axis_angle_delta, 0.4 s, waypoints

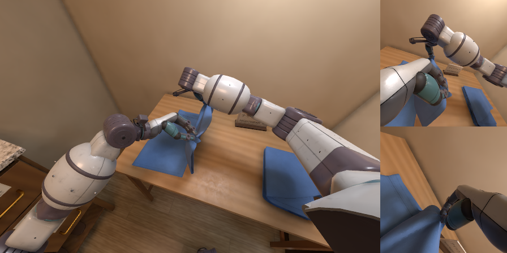R 754 -291 179, -20 -44 -88, 93 -37 -2, 0, tips 22 55 150, 29 74 154, 7 66 152. L 470 -115 274, -43 -72 -55, -88 46 9, 0, tips 23 -52 150, 30 -71 154, 6 -72 153. Base. Head -16 50. Camera 158 -21 712, 62 -18 -76, -27 -96 0

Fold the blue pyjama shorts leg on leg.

right position: -0.6 -1.3 0.2; rotation: 0.67 -0.62 -0.41 1.2; thumb: 0.3 2.5 -1.2; index: 0.0 -2.2 -0.9; middle: 0.0 -0.4 -0.2
left position: -0.9 -1.7 0.3; rotation: 0.49 -0.87 0.00 0.7; thumb: 0.2 -2.4 -1.0; index: -0.1 1.9 -0.8; middle: 0.0 0.8 -0.4
base: 0.0 0.0 0.0
